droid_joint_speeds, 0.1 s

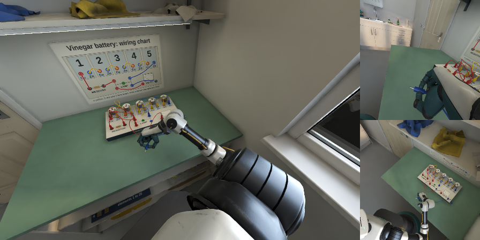R joints 3 33 123 72 -76 -6, 405 -175 941, -11 45 -89, 79 58 19, 1, tips 18 34 106, 19 56 108, 7 45 63, -10 43 56, -22 41 51. Torso joints 380. Base. Head -45 45. Camera 57 -62 1483, 49 -50 -72, -71 -71 1

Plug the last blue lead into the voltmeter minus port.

[0.27, 0.02, 0.21, 0.35, -0.11, -0.60, 1.00, -0.010, -0.010, 0.010, -0.010, 0.010, 0.010, 0.000, 0.000, 0.000, 0.000, 0.000, 0.000, 0.000, 0.000, 0.000, 0.000, 0.000, 0.000, 0.00, 0.00, 0.00]
